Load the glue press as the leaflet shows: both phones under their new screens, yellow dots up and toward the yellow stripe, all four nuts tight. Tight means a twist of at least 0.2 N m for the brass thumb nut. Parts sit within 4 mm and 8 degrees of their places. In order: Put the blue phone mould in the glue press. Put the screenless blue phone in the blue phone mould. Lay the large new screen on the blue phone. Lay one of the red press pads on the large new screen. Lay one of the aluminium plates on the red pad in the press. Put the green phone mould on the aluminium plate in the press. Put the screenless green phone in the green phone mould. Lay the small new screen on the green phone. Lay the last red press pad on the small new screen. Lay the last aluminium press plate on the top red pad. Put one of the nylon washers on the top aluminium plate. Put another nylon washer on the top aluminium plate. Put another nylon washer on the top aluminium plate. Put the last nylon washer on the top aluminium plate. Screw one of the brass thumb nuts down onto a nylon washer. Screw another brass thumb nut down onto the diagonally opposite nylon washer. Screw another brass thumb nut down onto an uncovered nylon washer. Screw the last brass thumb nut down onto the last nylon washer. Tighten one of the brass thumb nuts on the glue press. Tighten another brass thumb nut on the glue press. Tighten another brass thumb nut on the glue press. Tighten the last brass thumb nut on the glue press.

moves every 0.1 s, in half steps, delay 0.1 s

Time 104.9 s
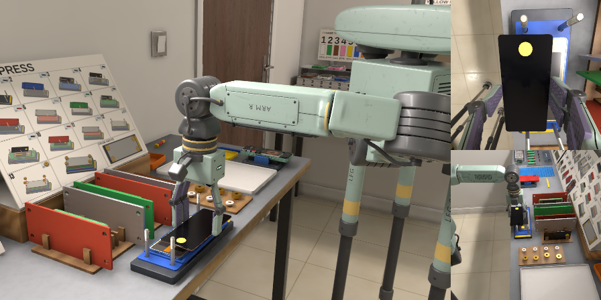C518 R489594437500600500413500550069e571535398

R497458503498584499500e484518497
R495480503498602499500
R492494504500604500500
R494498506500608500500
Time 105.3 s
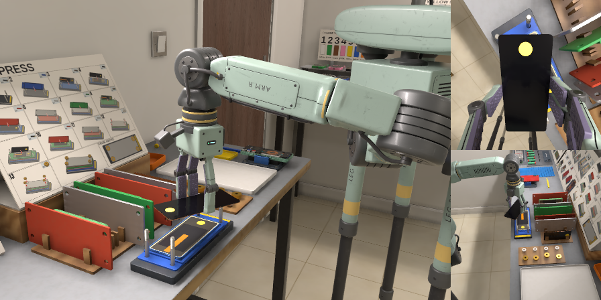C518 R489583438500600500444500583069e569537398

R492500506500610500500e485508501
R492500506498608499500e489500502
R492500506500608500500e487506502
R492502506500608500500e490500503
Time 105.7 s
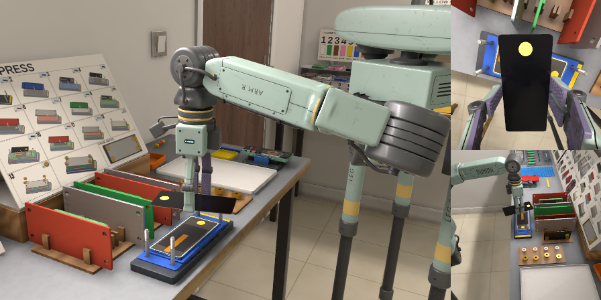C518 R487583439500600500528500596069e565540397

R492504506500608500500e489504502
R491502508499608502500e492494504
R489502507500608500500e489500502
R489504507500606500500e487506502
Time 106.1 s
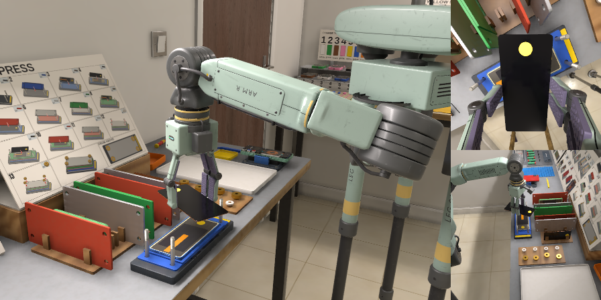C518 R485584440500600500588500548069e563541398

R489508507500606500500e490500503
R492522504500594500500e494508500
R495536503500578500500
R497558501500550500500
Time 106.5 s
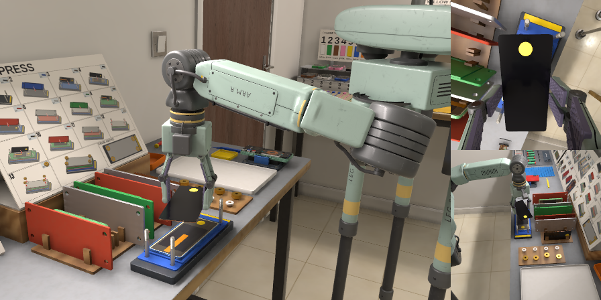C518 R483585441500600500599500484069e561542398

R499566502499524502500
R502558501
R500540500
R500520500
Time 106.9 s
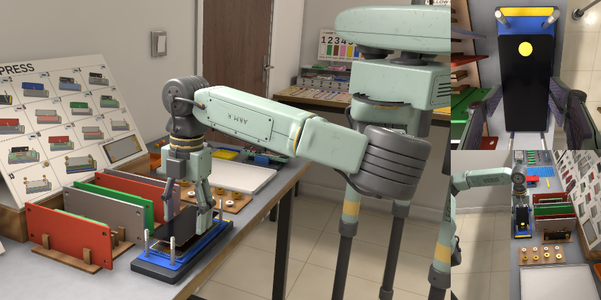C518 R483597442500600500589500454069e560550396

R500506500
hold
hold
R500502500
R497506501
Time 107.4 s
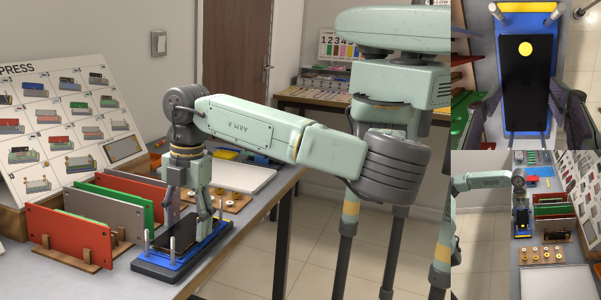C518 R483601442499600500589500454069e561551396

R497506501
R498506499
hold
hold
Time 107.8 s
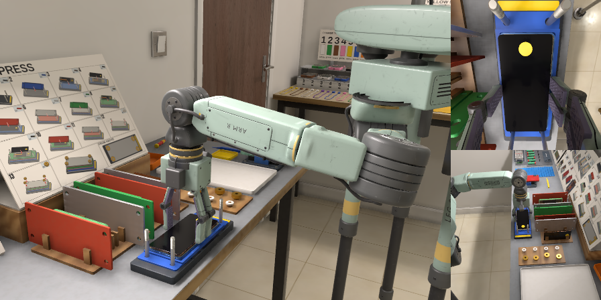C518 R483602442499600500589500454069e560551396

hold
R500500500501502498514
R500500500501502498507
R500500500500500500500
hold
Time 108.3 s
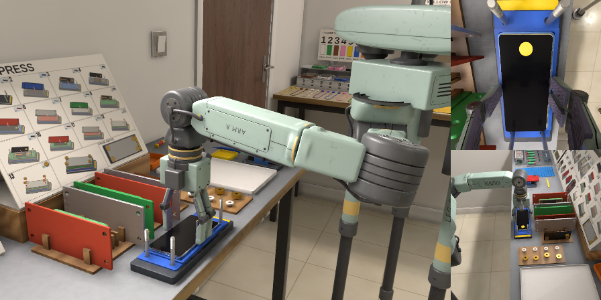C518 R483602442500600500589500454072e560552396

R500494500
R500486500
R500484500500500500464
hold
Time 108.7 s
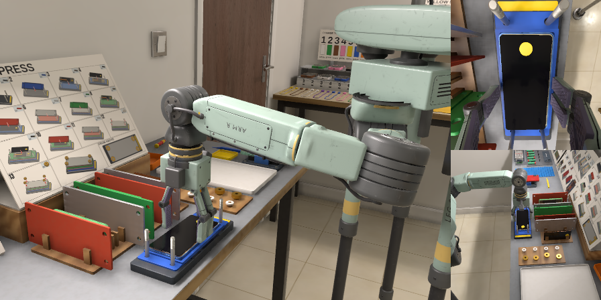C518 R483601442500600500589500454076e560551396

hold
hold
hold
hold
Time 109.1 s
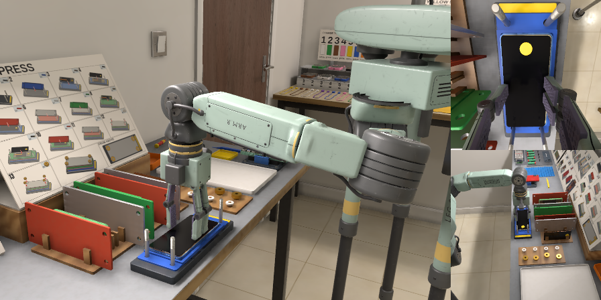C518 R483600442500600500589500454049e560550396

hold
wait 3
R500502500
R500506500
R500510500
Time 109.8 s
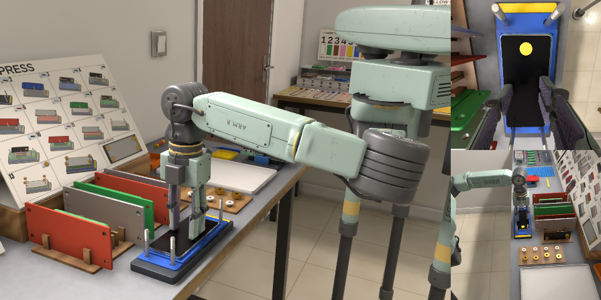C518 R483600442500600500589500454040e560550396

R500510500
R502506501
hold
R504504501
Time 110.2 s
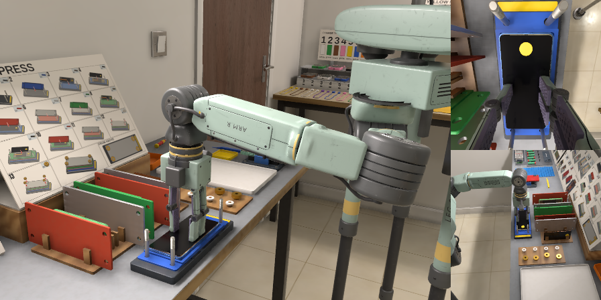C518 R483601442500600500589500454040e560551396

R504504501
R504504501
R504504501
R506504502
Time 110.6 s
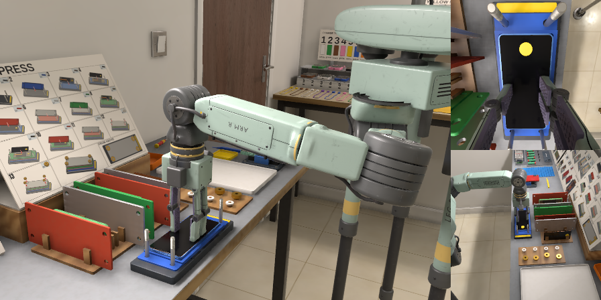C518 R483601442499600500589501454040e561551396

hold
R504504501
hold
hold
R502490501
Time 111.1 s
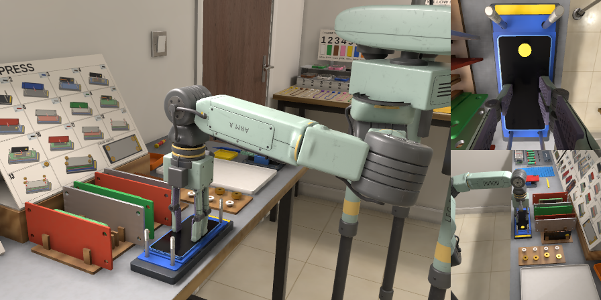C518 R484601442500600500589500454040e561551396

R502478501
R501470498
R500470500
R500482500
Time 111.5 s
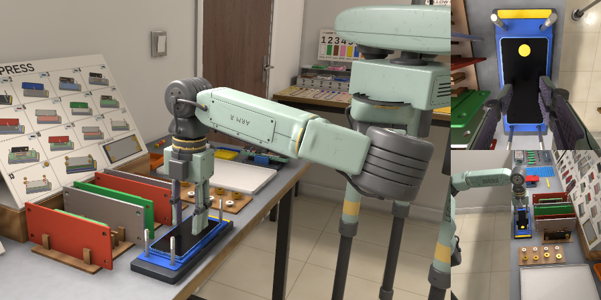C518 R484597442500600500589500454040e561549396

hold
hold
R497476501500496500500
R492452504500488500478
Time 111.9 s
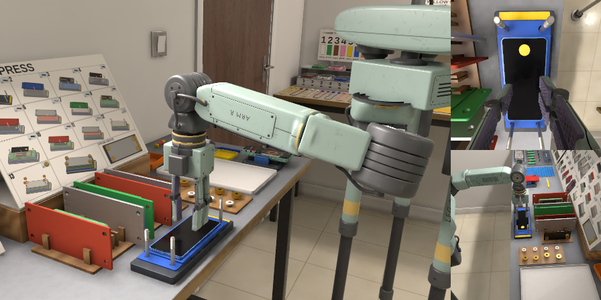C518 R484595442500600500589500454040e561548397

R473434516500464500500
R453434533500436500500
R436454552500412500500
R428480564500400500500
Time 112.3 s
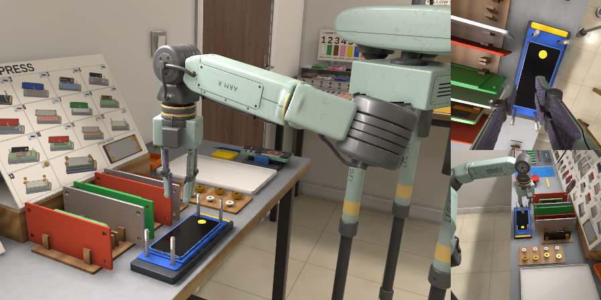C518 R479583446500600500598500478028e555539401

R424494569500394500500
R426498570500394500500e427472560
R426498570499396502500e421498558
R427502566499406502500e426504557
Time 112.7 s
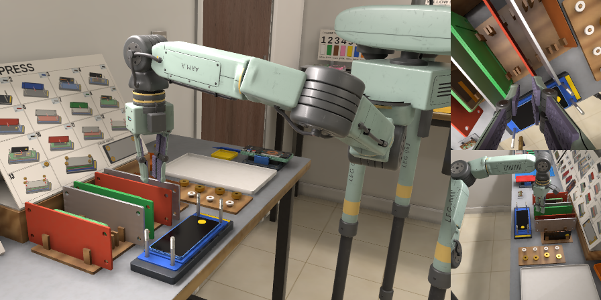C518 R462580461501600500581499558018e539531413

R439506555499428502500e443502550
R460508537499454502500e464496537
R481506519501478503500
R494502504501492503500
